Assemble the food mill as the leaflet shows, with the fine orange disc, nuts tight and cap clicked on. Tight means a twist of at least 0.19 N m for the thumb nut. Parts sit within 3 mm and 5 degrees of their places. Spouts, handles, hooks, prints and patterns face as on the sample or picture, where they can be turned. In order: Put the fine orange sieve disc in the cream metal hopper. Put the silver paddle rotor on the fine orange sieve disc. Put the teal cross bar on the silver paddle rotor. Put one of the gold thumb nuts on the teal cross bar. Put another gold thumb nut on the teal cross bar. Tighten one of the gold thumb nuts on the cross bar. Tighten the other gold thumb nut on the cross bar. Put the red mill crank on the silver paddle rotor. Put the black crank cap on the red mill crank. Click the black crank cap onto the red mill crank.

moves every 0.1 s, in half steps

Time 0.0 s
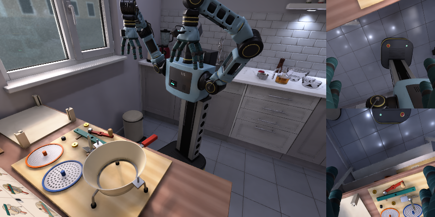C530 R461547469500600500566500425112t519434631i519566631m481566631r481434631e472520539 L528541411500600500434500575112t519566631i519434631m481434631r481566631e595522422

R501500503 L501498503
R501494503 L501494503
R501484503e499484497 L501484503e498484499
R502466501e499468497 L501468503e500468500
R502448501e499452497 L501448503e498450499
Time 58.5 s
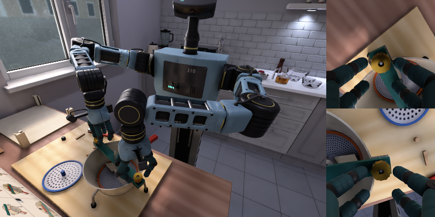C530 R449601361500600500427500569033t518475631i519524631m481524631r481476631e416537429 L486601323500600501412500453034t519525631i519475631m481476631r481524631e562553332

R478500511500334500500e494512512 L487500482498336499500
R477498506500334500500r500499500e495510509 L490500479498336499500
R477498502501334498500e496510507 L496500478500334500500
R478498495500334500500e498510499 L501498476500334500500
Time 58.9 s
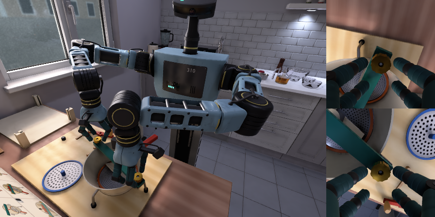C530 R445601362500600500401500487033t518475631i519524631m481524631r481476631e415539432 L484601320501600500481500402034t519525631i519475631m481476631r481524631e559553333

R480498490500334500500e500506496 L507498474500334500500
R483498485500334500500 L512498477498334499500
R488500480500334500500 L517500480498334499500
R491500478500334500500 L523500485498334499500
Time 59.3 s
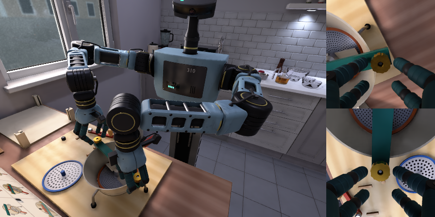C530 R442601360500600500447500415033t518475631i519524631m481524631r481475631e415540431 L485601316501600500564500423034t519525631i519475631m481476631r481524631e559553333

R497500476500342500500 L524500488499342502500
R500498482500384500500 L520498492499384502500
R503498490500432500500 L513498497500432500500
hold
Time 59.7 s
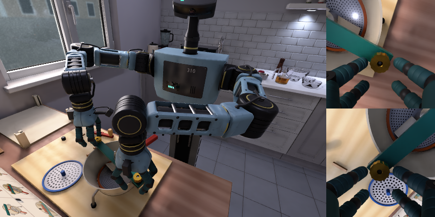C530 R441601356500600500514500401033t518475631i519524631m481524631r481475631e415542429 L488601314500600500598500482034t519525631i519475631m481476631r481524631e562554332

hold
hold
hold
R503500504499502502500t500505500i500496500m500495500r500504500 L504500502499502502500t500495500i500506500m500505500r500495500
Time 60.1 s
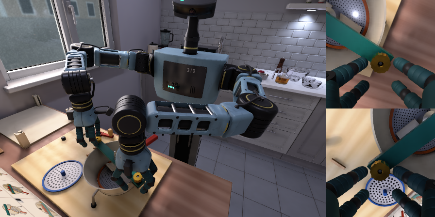C530 R441601356500600500518500402032t519476631i519524631m481524631r481475631e415542428 L488601314501600500599499486033t519524631i519475631m481476631r481524631e562554332

R503502504499504502500 L502500501499504502500
Rt500505500i500496500m500495500r500504500 Lt500494500i500506500m500505500r500495500
R502500505500512500500t500502500i500496500m500496500r500504500 L501498503499512502500t500499500i500502500m500501500r500499500
R502500510500550500500i500499500m500498500r500501500e500492504 L495498504500550500500t500494498i500510496m500509497r500491497
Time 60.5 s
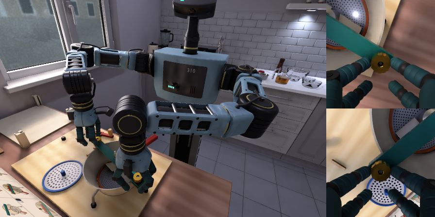C530 R441601357500600500514500401025t518480631i519521631m481518631r481480631e415542429 L487601315500600500598500482023t519520631i519480632m481481631r481519631e562554332

R504500518500598500500t500511496i500484494m500484494r500515495e498488512 L489498508500598500500t500488495i500519492m500518493r500482493
R506500523500636500500t500520491i500471486m500472485r500528487 L485498512500636500500t500485493i500524489m500522490r500478490
R511498526500654500500t500523489i500467482m500470482r500530483 L485498517500654500500t499487494m500515493r500485493
R518496523500660500500t500519492i500472486m500484491r500516491 L486498522500660500500t499487495i500522491m500508497r500492497
